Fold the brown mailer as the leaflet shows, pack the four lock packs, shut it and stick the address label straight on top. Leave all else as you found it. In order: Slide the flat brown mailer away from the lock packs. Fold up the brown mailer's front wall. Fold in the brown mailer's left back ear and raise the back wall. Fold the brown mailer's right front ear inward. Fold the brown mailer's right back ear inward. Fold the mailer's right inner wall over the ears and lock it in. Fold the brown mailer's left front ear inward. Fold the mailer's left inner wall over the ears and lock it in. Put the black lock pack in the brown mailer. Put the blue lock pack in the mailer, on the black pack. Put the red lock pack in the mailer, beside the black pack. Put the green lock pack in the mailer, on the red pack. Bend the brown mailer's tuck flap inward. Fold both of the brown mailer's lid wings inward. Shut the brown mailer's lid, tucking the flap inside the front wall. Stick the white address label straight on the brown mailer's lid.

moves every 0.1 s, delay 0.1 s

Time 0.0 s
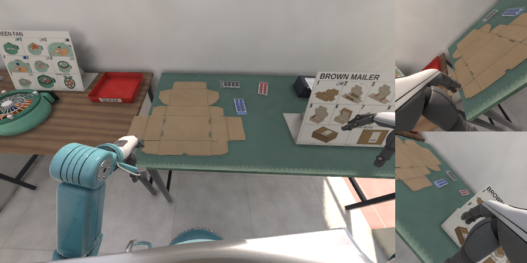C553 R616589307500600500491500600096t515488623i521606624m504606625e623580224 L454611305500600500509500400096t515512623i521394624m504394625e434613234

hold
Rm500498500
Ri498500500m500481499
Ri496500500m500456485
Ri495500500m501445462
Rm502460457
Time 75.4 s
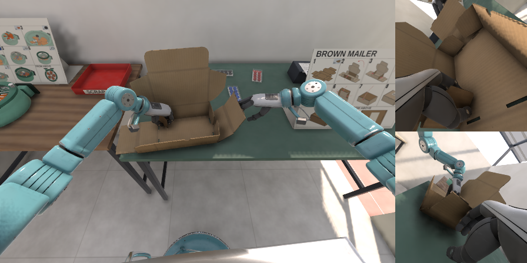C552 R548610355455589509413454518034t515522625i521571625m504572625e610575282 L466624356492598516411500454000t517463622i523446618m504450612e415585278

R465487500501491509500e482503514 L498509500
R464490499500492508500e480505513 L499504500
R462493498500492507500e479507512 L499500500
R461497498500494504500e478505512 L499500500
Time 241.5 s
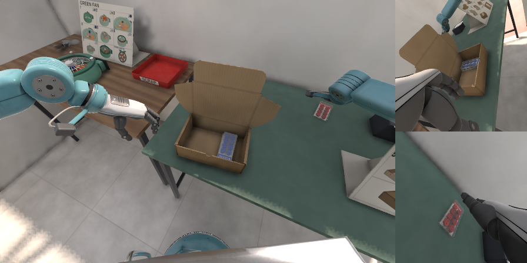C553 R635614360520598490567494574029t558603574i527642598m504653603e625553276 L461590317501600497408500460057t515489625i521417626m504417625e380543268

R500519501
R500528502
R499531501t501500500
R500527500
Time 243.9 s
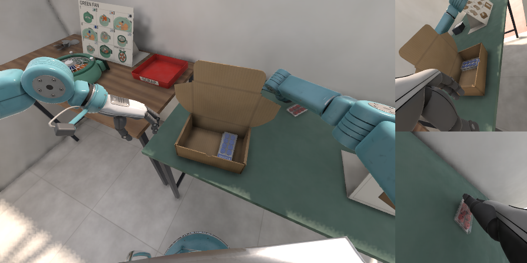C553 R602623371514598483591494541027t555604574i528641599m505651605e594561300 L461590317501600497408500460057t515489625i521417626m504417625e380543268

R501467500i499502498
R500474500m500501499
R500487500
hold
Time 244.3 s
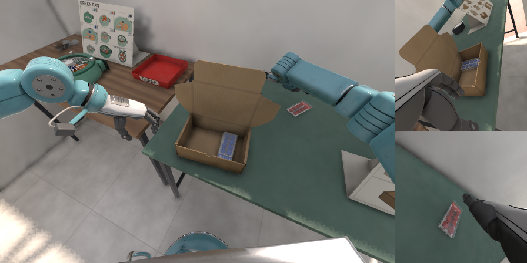C553 R602611372514598483591494541030t556604574i527644597m504654602e597557300 L461590317501600498408500460057t515489625i521417626m504417625e380543268

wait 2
Rm500502498
Rt510493504i499495505m500499500
Rt523468520i497486514m500490509
Rt514438538i496472522m500471519
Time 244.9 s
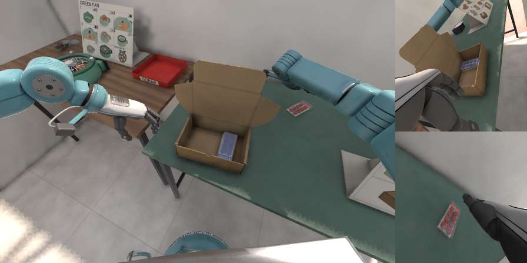C553 R602611372514598483591494541030t558602575i526642599m504653602e597557300 L461590317501600497408500460057t515489625i521417626m504417625e380543268

Rt480415545i496471520m500465518
Rt442415530i497481511m500467510
Rt447443511i498488505
Rt471471499m500491500
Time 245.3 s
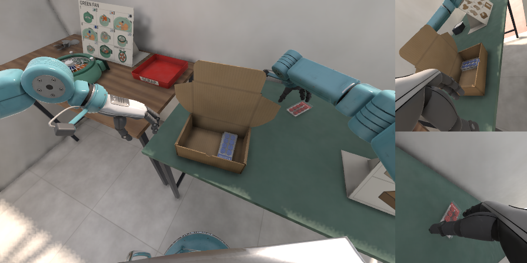C553 R602611372514598483591494541090t538506626i521611622m505612625e597557300 L461590317501600497408500460057t515489625i521417626m504417625e380543268

Rt492488497
Rt494496499i500499501
Rt494499499
hold
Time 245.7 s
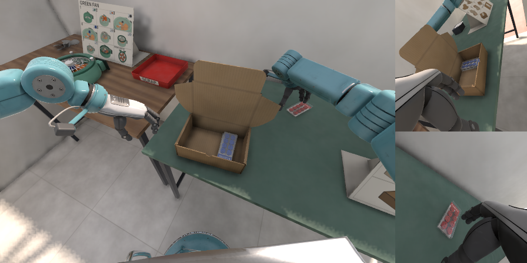C553 R602611372514598483591494541096t518488623i521606624m505606625e597557300 L461590317501600497408500460057t515489625i521417626m504417625e380543268

hold
hold
hold
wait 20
R502499501499493500500t500506501i500495501m500497500
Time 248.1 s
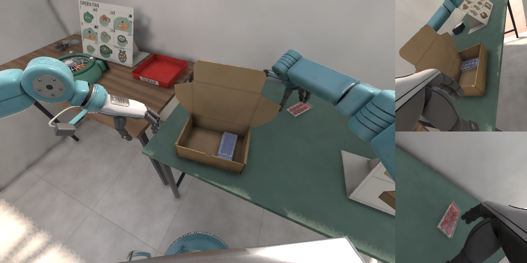C553 R602611372514598483591494541096t515488623i521606624m505606625e597557300 L461590317501600497408500460057t515489625i521417626m504417625e380543268

R504499502499485500500t500511501i500492501m500491500
R505499503499481500500i500493501m499488501
R505499503499481500500t500506501i500495500m499494501
R505498503499481500500t500503501i500499500m500499500
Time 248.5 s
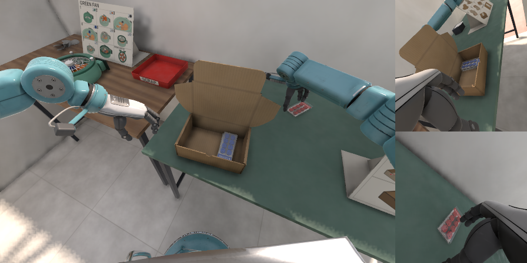C553 R604611373518597485581495559083t515498624i521598625m504596625e601556298 L461590317501600497408500461057t515489625i521417626m504417625e380543268

R506498503499481500500t500507501i500497501m500499500e518493489
R506498503499481500500t500501500i500498500m500498500
R505498503499481500500t500502500m500499500
R505499502499481500500t500506500i500495500m500498500
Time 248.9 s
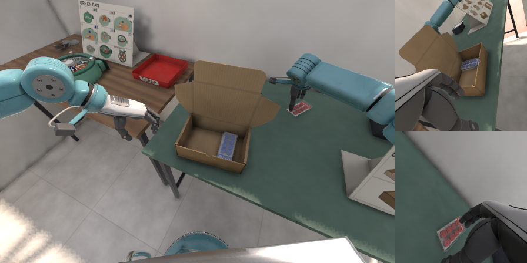C553 R607610374522597489558495581077t515502625i521594626m504595625e610554292 L461590317501600497408500460057t515489625i521417626m504417625e380543268

R505499502499481500500t500499500i500501500m501500500
R505499502498481500500t500496500i501500500m500499500
R505498503498481500500
R506498503499481500500
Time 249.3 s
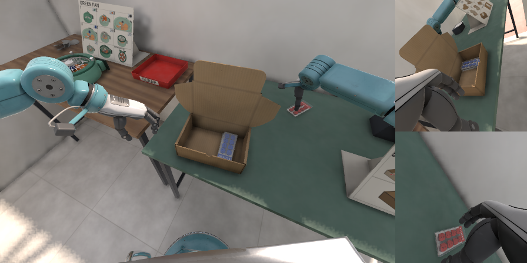C553 R609609375525597493533498594077t515501625i521593626m504594625e615553287 L461590317501600497408500460057t515489625i521417626m504417625e380543268

R506498503499481500500
R506499502499481500500
R506499502499481500500
R505499503499481500500
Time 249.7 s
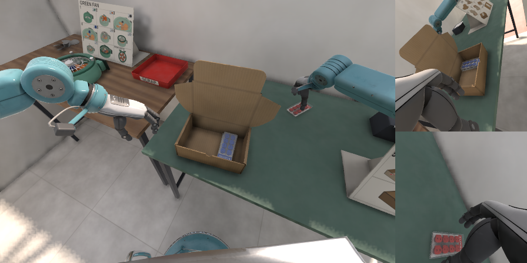C553 R611609377527596499506499600078t515500625i522593626m504594625e619552284 L461590317501600497408500460057t515489625i521417626m504417625e380543268

R506498503499481500500
R506498503499481500500
R506498502499481500500
R506498502499481500500
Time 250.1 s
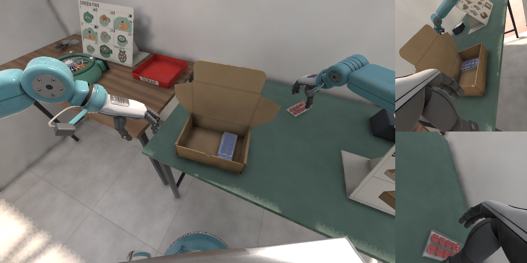C553 R613608378526596505482500598078t515500625i522593626m504594625e620551282 L461590317501600497408500460057t515489625i521417626m504417625e380543268

R506499503499481500500
R505499503498481500500
R505499503499482500500
R503499501499488500500
